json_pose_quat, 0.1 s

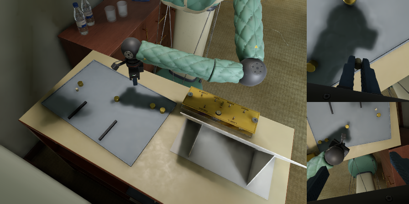R 736 -82 1364, 0 0 -100, 0 -100 0, 110. L 676 41 913, 0 0 -100, -77 -63 0, 12. Camera 1184 457 1660, -49 -30 -82, -53 85 1
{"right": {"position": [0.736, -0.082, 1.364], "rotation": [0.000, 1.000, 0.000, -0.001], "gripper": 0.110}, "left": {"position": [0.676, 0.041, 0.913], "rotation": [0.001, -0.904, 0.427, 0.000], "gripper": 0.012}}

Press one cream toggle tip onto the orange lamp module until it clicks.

{"left": {"position": [0.672, 0.067, 0.926], "rotation": [0.001, -0.909, 0.416, 0.000], "gripper": 0.000}}
